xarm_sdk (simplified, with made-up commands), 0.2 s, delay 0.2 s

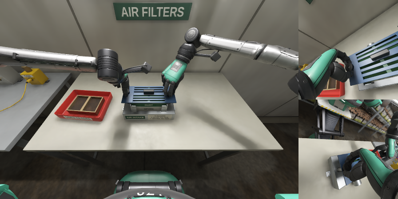R 478 -109 941, 1 -1 -100, -71 71 -1, 23, tips 14 28 124, 24 65 125, 6 66 124, -10 40 61, -21 40 55. L 478 107 943, 0 1 -100, -99 -17 0, 23, tips 15 -28 124, 23 -65 125, 7 -66 124, -9 -40 61, -21 -40 55. Base. Head 0 41. Camera 144 0 1275, 65 0 -76, 0 -100 0
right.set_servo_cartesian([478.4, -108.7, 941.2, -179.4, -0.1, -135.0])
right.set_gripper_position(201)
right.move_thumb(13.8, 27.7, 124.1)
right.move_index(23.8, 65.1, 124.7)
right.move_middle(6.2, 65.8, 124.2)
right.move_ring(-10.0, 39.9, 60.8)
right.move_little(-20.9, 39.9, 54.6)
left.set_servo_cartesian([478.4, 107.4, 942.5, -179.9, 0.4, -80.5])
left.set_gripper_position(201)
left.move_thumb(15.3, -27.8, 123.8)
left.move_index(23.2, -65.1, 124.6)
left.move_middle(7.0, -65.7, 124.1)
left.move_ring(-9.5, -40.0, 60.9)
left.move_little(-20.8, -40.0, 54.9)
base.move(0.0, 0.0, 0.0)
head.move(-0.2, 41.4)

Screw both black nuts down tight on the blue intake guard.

right.set_servo_cartesian([478.4, -108.6, 940.8, -180.0, 0.0, -182.4])
right.set_gripper_position(72)
right.move_thumb(17.6, 44.8, 119.1)
right.move_index(22.1, 58.4, 122.9)
right.move_middle(5.6, 59.3, 122.7)
right.move_ring(-10.0, 40.9, 57.8)
right.move_little(-21.3, 40.7, 51.5)
left.set_servo_cartesian([478.0, 107.2, 940.2, -180.5, 0.1, -127.4])
left.set_gripper_position(71)
left.move_thumb(16.3, -47.7, 117.8)
left.move_index(22.7, -57.1, 122.6)
left.move_middle(6.0, -57.8, 122.1)
left.move_ring(-9.5, -41.0, 57.1)
left.move_little(-21.1, -40.9, 51.5)
base.move(0.1, -0.1, 0.0)
